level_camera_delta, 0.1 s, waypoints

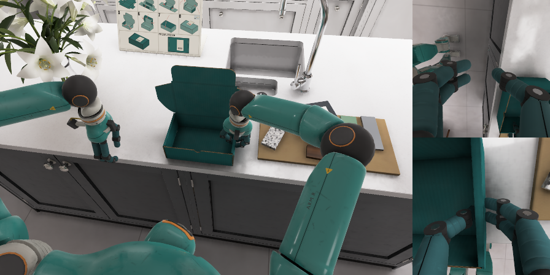R 61 773 564, -5 98 17, 98 8 -16, 3, tips 0 -10 144, 12 10 146, -12 10 146. L -301 648 453, 1 100 0, 16 0 99, 30, tips 0 24 145, 12 -22 146, -12 -23 146. Base. Camera 824, -4 80 60, 100 5 0

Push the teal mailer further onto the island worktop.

R507500516500500500497t500527483i500478489m500478489 L500500501499499500501t500500500i500500500m500500501 B500500500
